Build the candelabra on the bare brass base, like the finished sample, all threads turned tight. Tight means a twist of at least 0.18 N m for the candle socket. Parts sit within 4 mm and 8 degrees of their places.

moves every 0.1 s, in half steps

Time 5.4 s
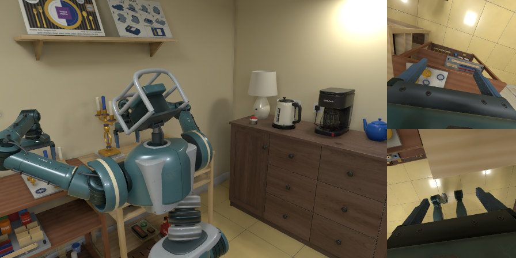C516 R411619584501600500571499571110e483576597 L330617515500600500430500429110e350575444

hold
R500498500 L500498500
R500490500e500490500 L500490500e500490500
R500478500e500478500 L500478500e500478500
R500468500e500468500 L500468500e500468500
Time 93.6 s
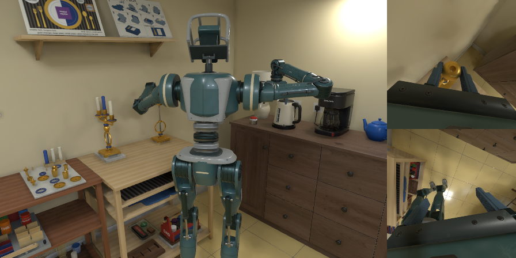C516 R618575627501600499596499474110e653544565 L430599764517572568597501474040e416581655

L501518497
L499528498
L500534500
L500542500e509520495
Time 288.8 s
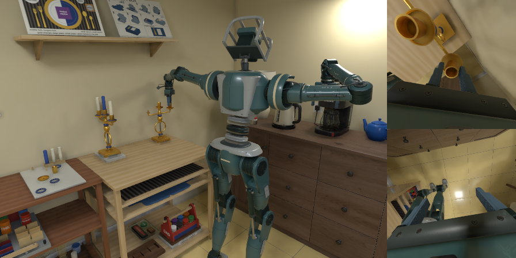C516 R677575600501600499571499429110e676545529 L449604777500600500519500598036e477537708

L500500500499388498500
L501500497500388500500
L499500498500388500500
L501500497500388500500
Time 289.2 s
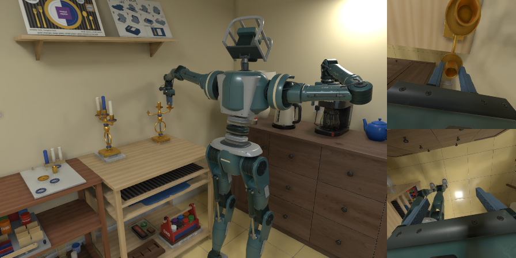C516 R677575600501600499571499429110e676545529 L449604777500600500433500574036e478535709

L500500500498388501500
L500500500497388499500
L502500499499394498500
L502500499500432500500
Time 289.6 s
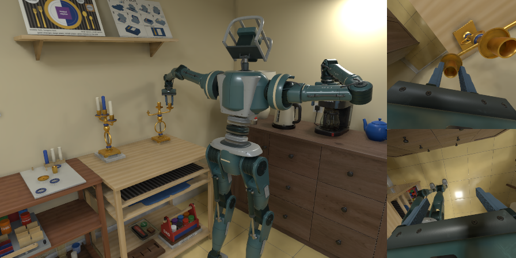C516 R677575600501600499571499429110e676545529 L449604777500600500400500504036e479534710

hold
hold
hold
L498500501500546500482
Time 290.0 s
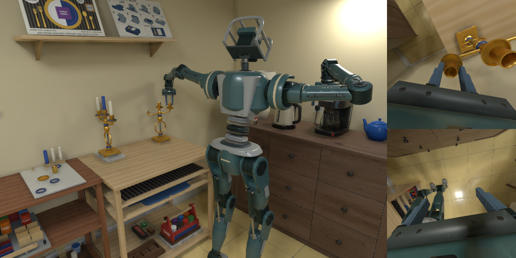C516 R677575600501600499571499429110e676545529 L449604777500600500400500493036e480533710

L498500501502590499500
L500500500500610500500
L497500499500614500500
L497500499500614500500
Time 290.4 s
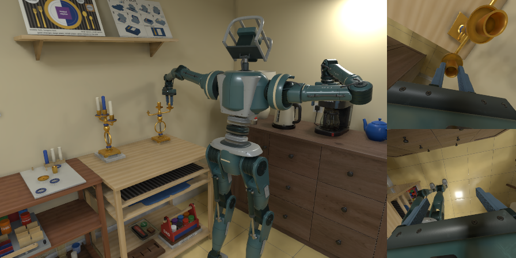C516 R677575600500600499571499429110e676545529 L449604777500600500421500561029e479535709

L497500499500612500500
L497500499500612500500
L497500499502612499500
L498500501502612499500
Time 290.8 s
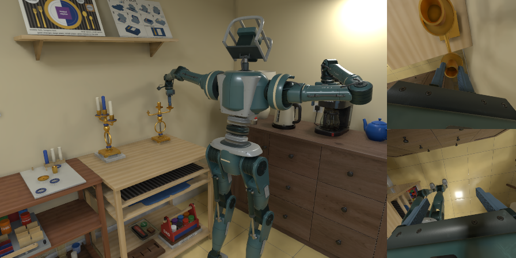C516 R677575600500600499571499429110e676545529 L449604777500600500480500598029e478536709

L498500501503614501500
L498500501503614501500
L498498501503612501500
L498498501502612499500
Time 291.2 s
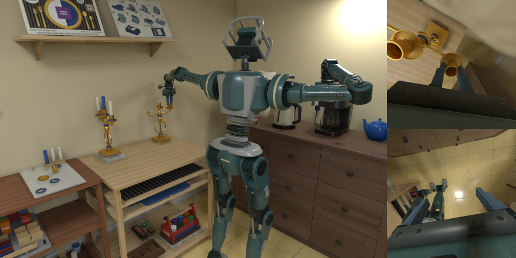C516 R677575600500600499571499429110e676545529 L449604777500600500566500575029e477537708

L498498501502612499500
L500498500502612499500
L500498500502612499500
L500498500502614499500
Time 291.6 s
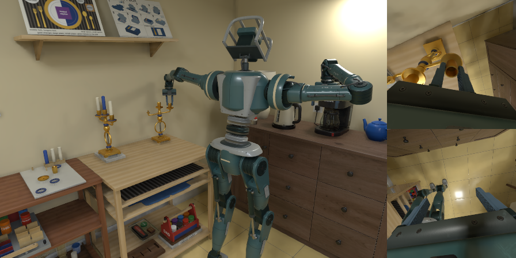C516 R677575600501600499571499429110e676545529 L449604777500600500600500503029e476538708

L500498500502614499500
L500498500502612499500
L500498500502612499500
L500498500502612499500
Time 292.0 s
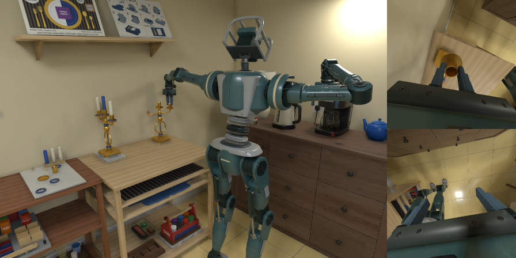C516 R677575600501600499571499429110e676545529 L449604777500600500577500436029e476538708

L500498500502614499500
L500498500502614499500
L499498498502612499500
L499498498502612499500
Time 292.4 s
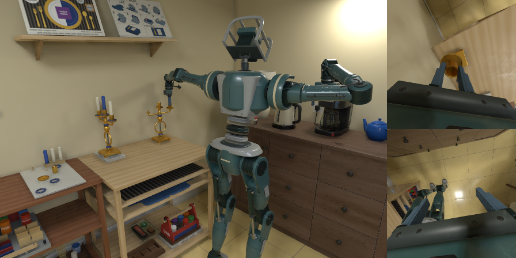C516 R677575600501600499571499429110e676545529 L449604777500600500495500400029e475539707

L499498498502612499500
L499498498502612499500
L499496498500606500500
L500496500500568500500
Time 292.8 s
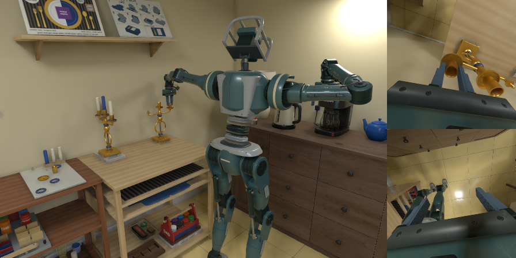C516 R677575600501600499571499429110e676545529 L449604777500600500425500434029e475539707

hold
hold
hold
L499496498500454500510
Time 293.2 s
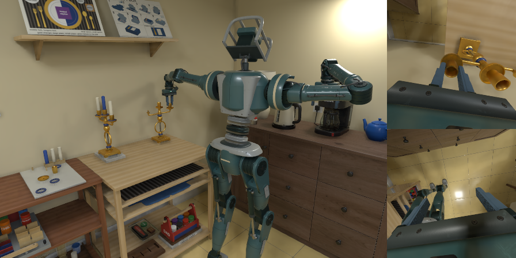C516 R677574600501600499571499429110e676545529 L449604777500600500418500443029e475540707

L500496500500408500507e498504501
L500496500500388500500
L502502499499388498500
L500504500499386498500
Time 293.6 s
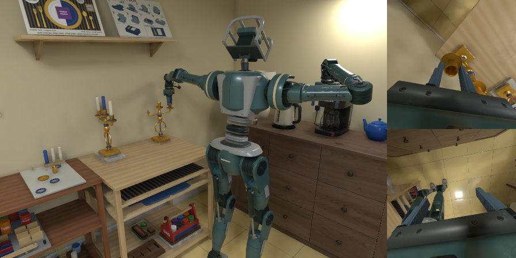C516 R677574600501600499571499429110e676545529 L449604777500600500477500403036e475540707

L501502502500386500500
L501500502500386500500
L501500502500386500500
L500500500500386500500
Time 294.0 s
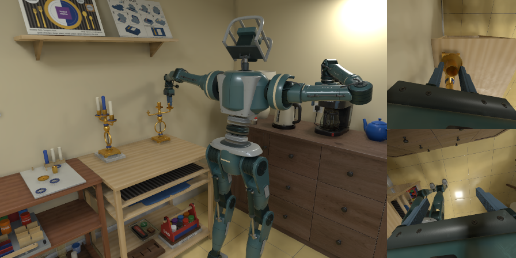C516 R677575600501600499571499429110e676545529 L449604777500600500548500412036e475539707

L500500500500394500500
L500500500500432500500
L498500501500474500500
hold
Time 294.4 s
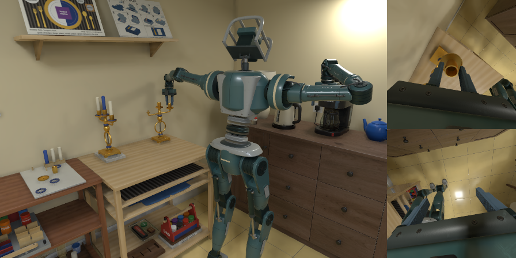C516 R677575600501600499571499429110e676545529 L449604777500600500590500456036e476538707

L500500500
L502500499500506500481
L502500499500528500500
L500500500500552500500
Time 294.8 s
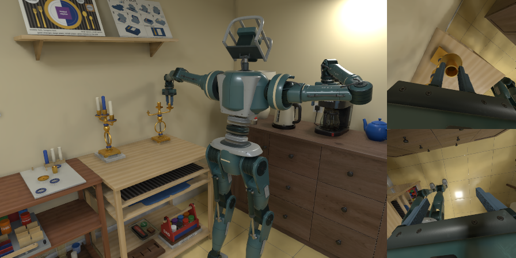C516 R677575600501600499571499429110e676545529 L449604777500600500586500449030e476538707

L500500500500564500500
L500500500500562500500
L500500500500540500500
L500500500500516500500
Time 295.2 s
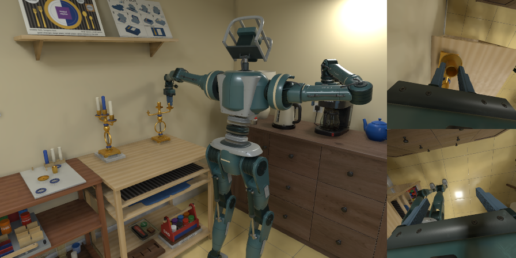C516 R677575600501600499571499429110e676545529 L449604777500600500561500421030e476539707

hold
hold
L500500500500536500500
L500500500500566500500
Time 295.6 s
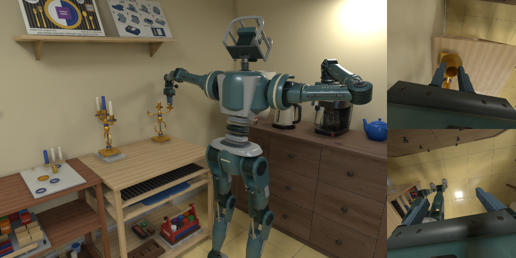C516 R677575600501600499571499429110e676545529 L449604777500600500551500414030e476539707

L499500498500552500500
hold
L500500500500506500500
hold
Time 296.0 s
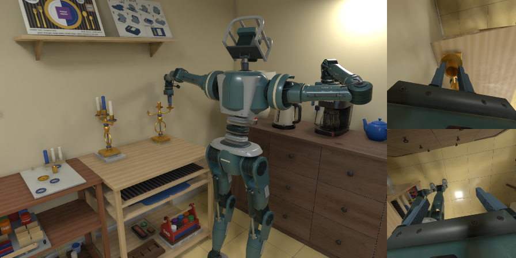C516 R677575600501600499571499429110e676545529 L449604777500600500531500405029e475539707

L500500500500502500513
hold
hold
hold
